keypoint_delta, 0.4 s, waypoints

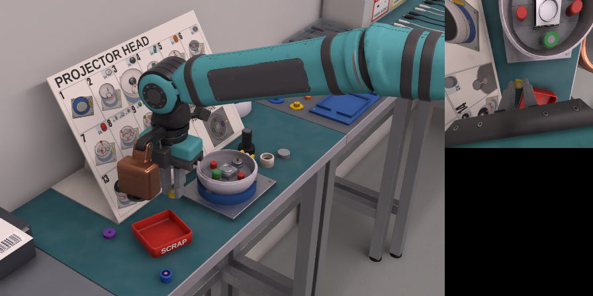R -90 752 1008, 0 100 0, 88 0 -48, 17. Camera 803, 0 55 84, 100 -1 0

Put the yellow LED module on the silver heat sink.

R548449529514500491486500509
